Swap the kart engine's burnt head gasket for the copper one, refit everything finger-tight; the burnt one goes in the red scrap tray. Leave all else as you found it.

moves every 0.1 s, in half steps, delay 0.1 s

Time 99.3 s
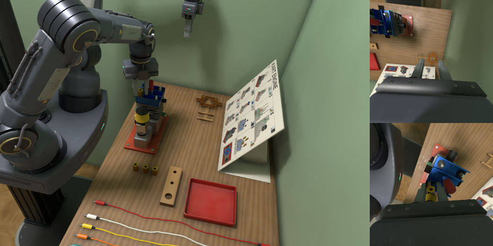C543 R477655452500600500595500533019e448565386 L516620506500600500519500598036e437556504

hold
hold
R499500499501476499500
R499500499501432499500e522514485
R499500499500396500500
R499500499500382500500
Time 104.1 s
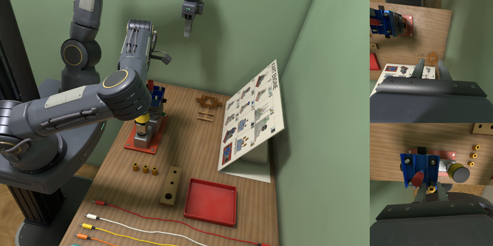C543 R477655452500600500485500401027e476596374 L516620506500600500519500598036e437556504

R499498499500612500500e482470502
R499498499500612500500
R497498497500614500500e480470503
R496498499500610500500
R496498499500612500500
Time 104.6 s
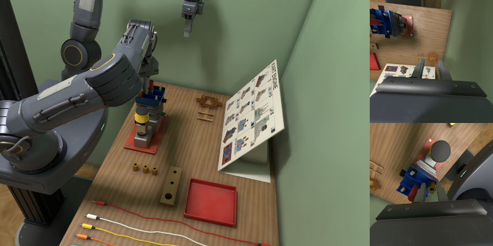C543 R477655452500600500408500460027e471587375 L516620506500600500519500598036e437556504

R499498499500612500500e479470508
R499498499500614500500
R499500499500612500500
R497498497500612500500e475472509
R497498497500610500500
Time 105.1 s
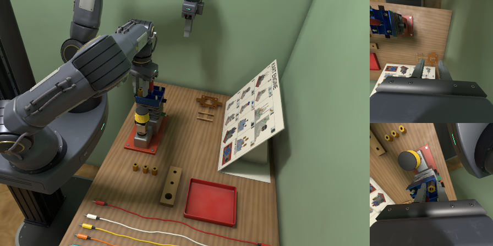C543 R477655452500600500418500557027e465579377 L516620506500600500519500598036e437556504

R499498499500610500500
R499498499499612499500e474474514
R497498500500612500500
R497500497501614499500
R497498497501612499500
